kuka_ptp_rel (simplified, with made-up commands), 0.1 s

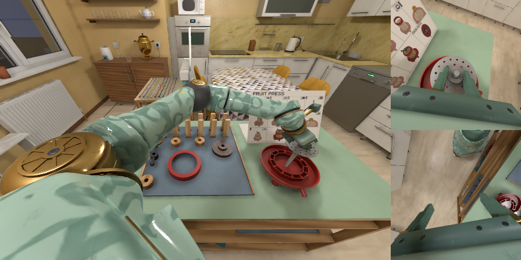R joints 132 59 -93 115 -112 133 -170, 390 -271 378, 0 0 -100, 0 100 0, 110. L joints 98 25 -100 75 -121 46 17, 694 66 193, 59 -37 -71, -54 -84 -1, 35. Torso joints 308. Base. Head 50 40. Camera 133 65 563, 49 59 -64, 76 -64 0

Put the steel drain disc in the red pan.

R: PTP_REL {A1 -0.12, A2 -0.01, A3 -0.01, A4 0.03, A5 0.00, A6 -0.11, A7 0.08}
L: PTP_REL {A1 -1.47, A2 -0.53, A3 -1.02, A4 -1.17, A5 -0.51, A6 -2.22, A7 1.14}
L: GRIP(24.6)
